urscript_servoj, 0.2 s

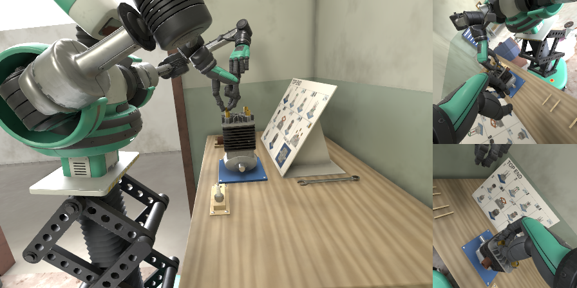R joints 121 13 -93 112 77 -75 81, 387 126 215, -1 1 -100, 92 39 -1, 6, tips 15 36 124, 23 59 125, 6 54 123, -10 41 58, -21 40 52. L joints 114 66 -86 77 132 -110 -83, 442 343 283, 0 0 -100, 34 94 0, 20, tips 15 -30 124, 24 -65 126, 7 -64 125, -10 -40 66, -21 -39 59. Torso joints 249. Base. Camera 374 -680 347, -4 95 -30, 100 1 -9
servoj([2.1104, 0.2232, -1.6232, 1.9490, 1.3356, -1.3106, 1.4142]) # right
rq_move(240) # right
set_thumb([0.015, 0.036, 0.124]) # right
set_index([0.023, 0.059, 0.125]) # right
set_middle([0.006, 0.054, 0.123]) # right
set_ring([-0.010, 0.041, 0.058]) # right
set_little([-0.021, 0.040, 0.052]) # right
servoj([1.9818, 1.1463, -1.4973, 1.3473, 2.3111, -1.9279, -1.4480]) # left
rq_move(202) # left
set_thumb([0.015, -0.030, 0.124]) # left
set_index([0.024, -0.065, 0.126]) # left
set_middle([0.007, -0.064, 0.125]) # left
set_ring([-0.010, -0.040, 0.066]) # left
set_little([-0.021, -0.039, 0.059]) # left
set_torso([0.249])
set_base([0.000, 0.000, 0.0000])

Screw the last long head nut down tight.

servoj([2.1217, 0.2011, -1.6241, 1.9399, 1.3328, -1.3449, 1.4727]) # right
rq_move(246) # right
set_thumb([0.014, 0.038, 0.124]) # right
set_index([0.023, 0.059, 0.126]) # right
set_middle([0.006, 0.053, 0.123]) # right
set_little([-0.021, 0.040, 0.053]) # right
servoj([1.9805, 1.1446, -1.4981, 1.3484, 2.3107, -1.9254, -1.4469]) # left
set_thumb([0.015, -0.030, 0.125]) # left
set_base([0.000, 0.000, 0.0001])
